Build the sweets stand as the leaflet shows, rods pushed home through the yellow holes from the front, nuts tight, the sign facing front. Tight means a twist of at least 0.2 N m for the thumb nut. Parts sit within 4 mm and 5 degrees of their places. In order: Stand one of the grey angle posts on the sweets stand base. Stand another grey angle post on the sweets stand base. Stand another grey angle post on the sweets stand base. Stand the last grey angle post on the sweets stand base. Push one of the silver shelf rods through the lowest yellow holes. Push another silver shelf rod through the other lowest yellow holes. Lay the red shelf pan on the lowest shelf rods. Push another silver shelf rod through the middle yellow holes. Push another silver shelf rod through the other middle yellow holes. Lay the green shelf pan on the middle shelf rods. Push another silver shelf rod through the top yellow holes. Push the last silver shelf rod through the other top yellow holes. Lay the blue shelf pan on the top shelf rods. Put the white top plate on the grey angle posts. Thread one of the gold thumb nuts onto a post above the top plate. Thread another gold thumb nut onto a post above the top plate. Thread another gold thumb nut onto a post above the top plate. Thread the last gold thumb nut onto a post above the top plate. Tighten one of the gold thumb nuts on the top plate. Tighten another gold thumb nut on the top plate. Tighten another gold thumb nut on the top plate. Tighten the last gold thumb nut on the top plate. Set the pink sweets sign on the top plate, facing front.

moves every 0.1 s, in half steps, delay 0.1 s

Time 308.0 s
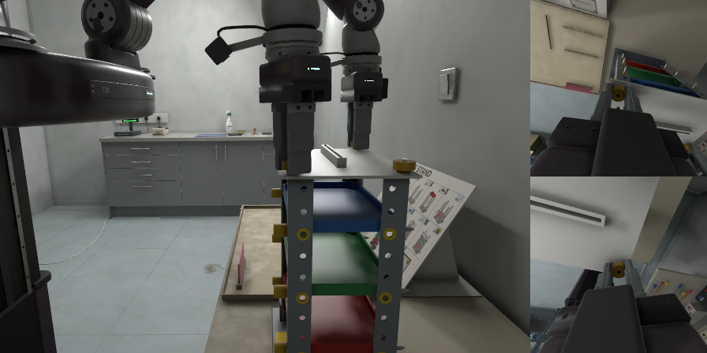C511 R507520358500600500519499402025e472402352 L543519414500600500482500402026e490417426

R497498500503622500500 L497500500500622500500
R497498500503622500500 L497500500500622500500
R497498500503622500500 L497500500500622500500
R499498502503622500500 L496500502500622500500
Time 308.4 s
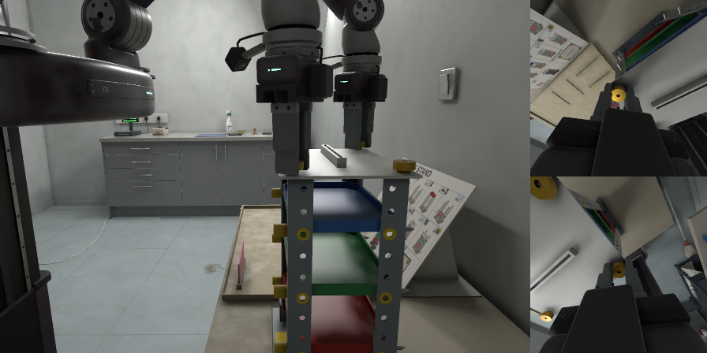C511 R507520358500600499435500424025e472402353 L543519414500600499412500453026e490418426

R499498502503622500500 L496500502500622500500
R499498502503622500500 L497500500501622498500
R499498502501622498500 L497500500501622498500
R499498502501622498500 L499500502500622500500
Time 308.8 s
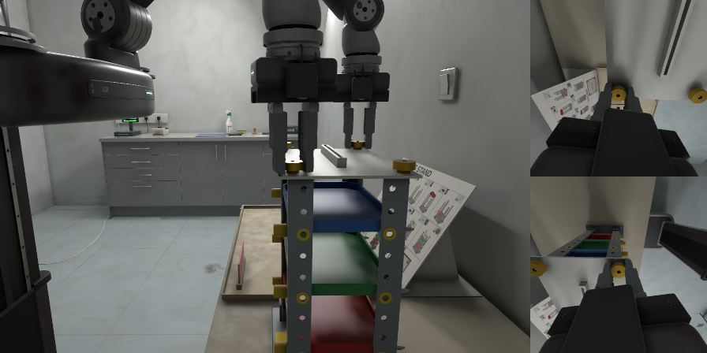C511 R507520358500600500400500502024e472402352 L542519414500600500408500539026e490418426

R499498502501620498500 L499500502500620500500
R499498502501612498500 L499500502500612500500
R499498502501572498500 L499500502501572498500
R499498502501520498510 L499500502501520498510
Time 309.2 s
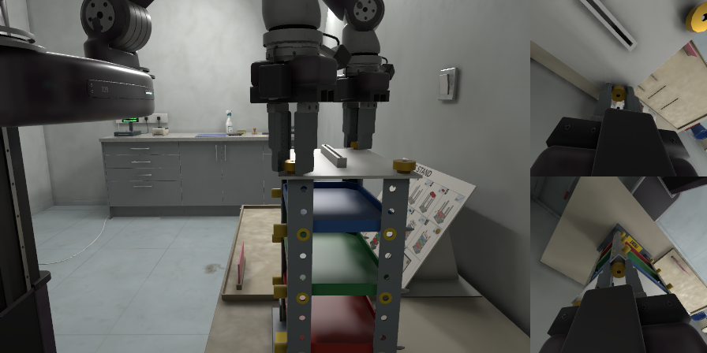C511 R507520358500600500428500569024e472402353 L542519414500600500458500591026e490418426

R499498502501456498500 L499500502500456500509
R497500500500406500500 L499498502500406500500
R497500500498382499500 L497498500500382500500
R497498500498378499500 L496498499500378500500
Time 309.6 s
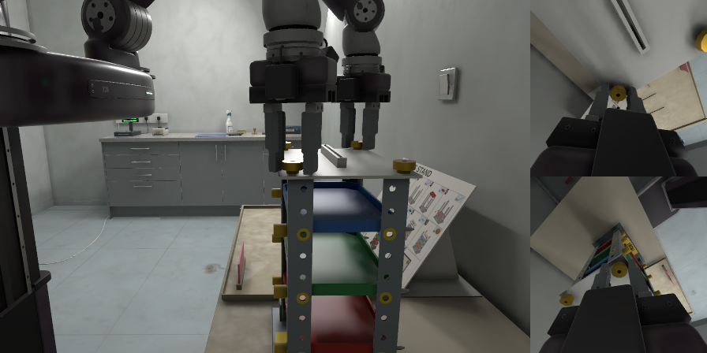C511 R507520358500600500402500522034e472402352 L543519415500600500417500556035e490418426

R496498499498378499500 L497498500500378500500
R496498499499378502500 L497496500501378498500
R497498500499378502500 L497498500501378498500
R500498500500380500500 L498498499500380500500
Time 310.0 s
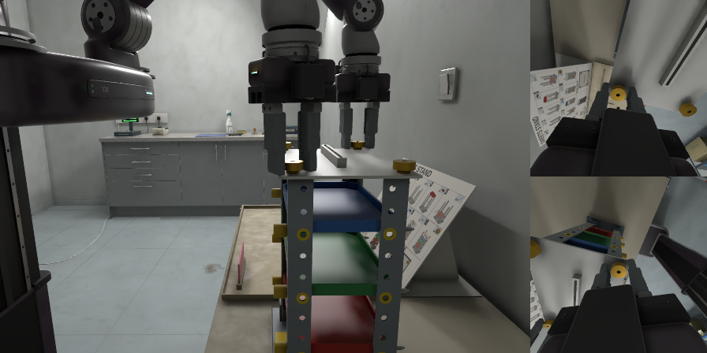C511 R507520358500600500422500438034e472402352 L542519414500600500404500471035e490418426

R500498500498380499500 L498498499500380500500
R497498500498378499500e500500500 L497498500500378500500e507496501
R496498502498378499500 L497498500498378499500
R497500500499378502500 L499498502498378499500
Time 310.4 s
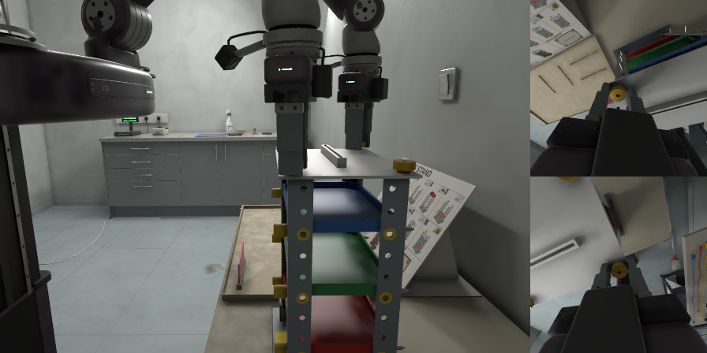C511 R507520358501600500499500400034e472402352 L543519414500600500462500407035e490417425

R497500500497378500500 L496500502500378500500
R497498500498378499500 L497498500500378500500
R497498500500380500500 L497498500500380500500
R498498499500380500500 L497498500498380499500
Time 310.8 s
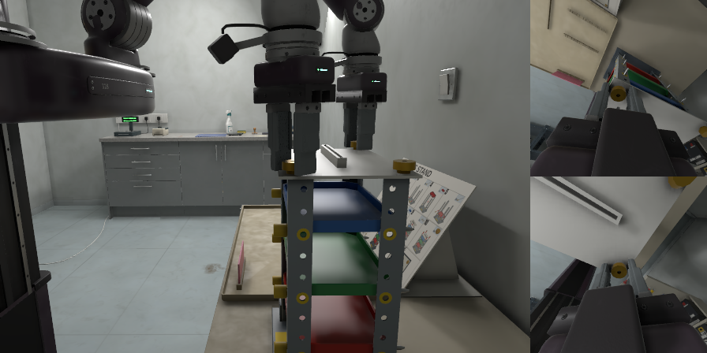C511 R507520358500600500577500436034e472402352 L542519414500600500548500412035e490417425

R498498499498378499500 L497498500498378499500
R497498500498378499500 L497498500500378500500
R497498500498380499500 L497498500500380500500
R497498500498380499500 L497498500500380500500
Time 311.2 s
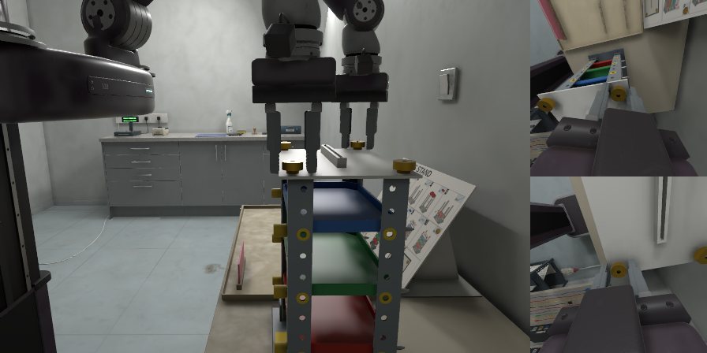C511 R507520358500600500598500520034e472402352 L542519414500600500598500482035e490417425

R497498500498378499500 L497498500500378500500
R497500500498378499500 L498498499501378498500
R497500500498378499500 L498498499500378497500
R497498500498386499500 L497498500498386499500
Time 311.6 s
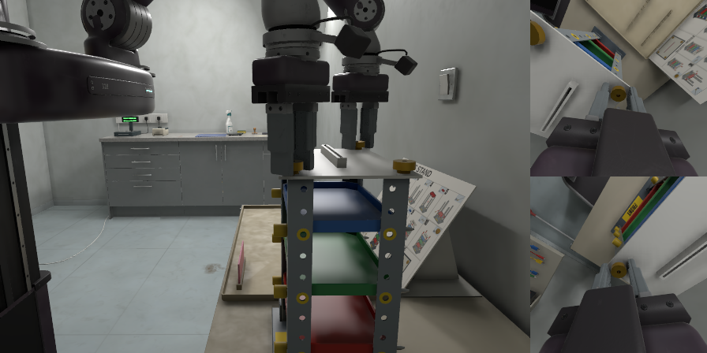C511 R507520358500600500546500589034e472402352 L543519414500600500575500566035e490417425

R497498500500428500500 L497498500500428500500
hold
hold
L499498502500500500500
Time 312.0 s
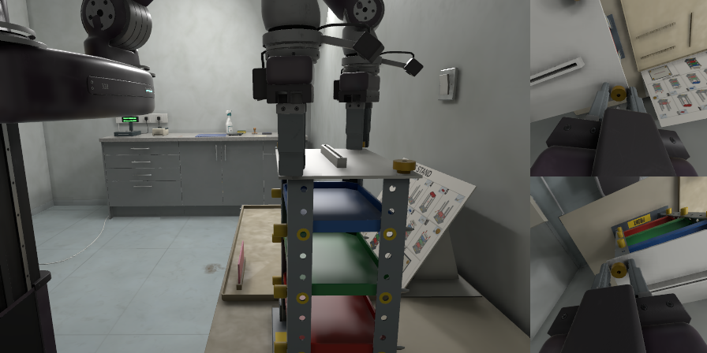C511 R507520358500600500516500599034e472402352 L542519414500600500551500586035e490417425

hold
R497498500500508500487 L497498500500508500487
R497498500500548500500 L497500500500550500500
R499498502500592500500 L497500500500594500500
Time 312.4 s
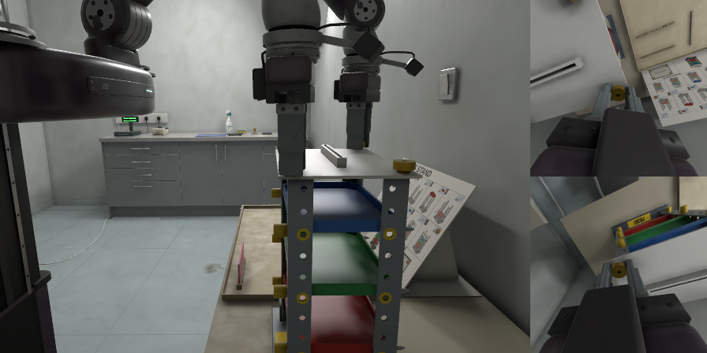C511 R507520358500600500530500595026e472402352 L543519414500600500563500578026e490417425

R499498502500614500500 L497500500500614500500
R499498502500620500500 L497500500500618500500
R497498500500620500494 L497500500500620500493
R497498500503620500500 L497500500500620500504
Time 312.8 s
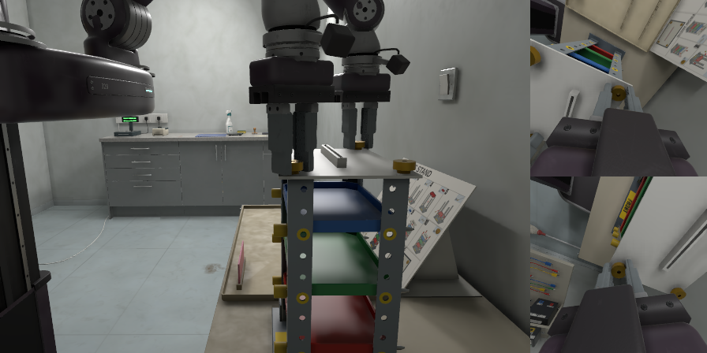C511 R507520358500600499592500540026e472402353 L543519414500600500600500504026e490417425

R497498500503620500500 L497500500500620500500
R497498500500620500500 L497500500500620500500
R497498500500618500500 L499500502500620500500
R497498500502618501500 L499500502500620500500
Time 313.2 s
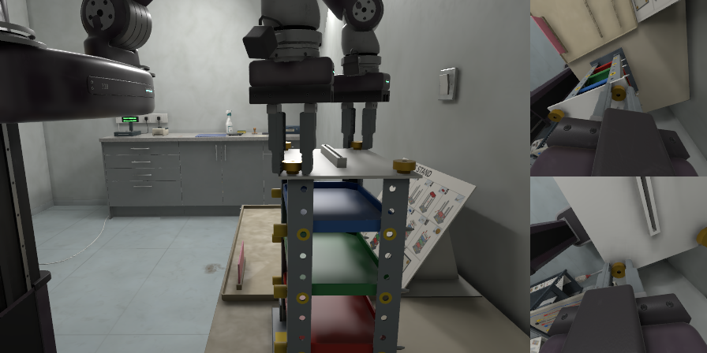C511 R507520358500600500590499456026e472402353 L542519414500600500567500426026e490417425

R497498500503620500500 L499500502500618500500
R499498502503620500500 L499500502502618501500
R499498502502620501500 L499500502502620501500
R499498502502620501500 L497500500500620500500
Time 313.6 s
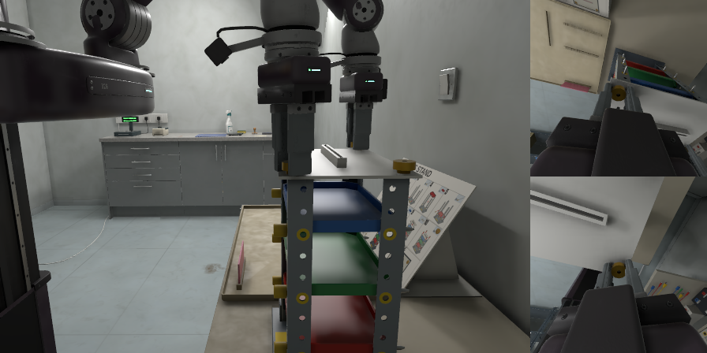C511 R507520358500600500523500403026e472402353 L542519414500600500486500401026e490417426

R499498502503620500500 L497500500500620500500
R499498502501620498500 L497500500500620500500
R499498502501618498500 L497500500500618500500
R499498502501618498500 L497500500500618500500
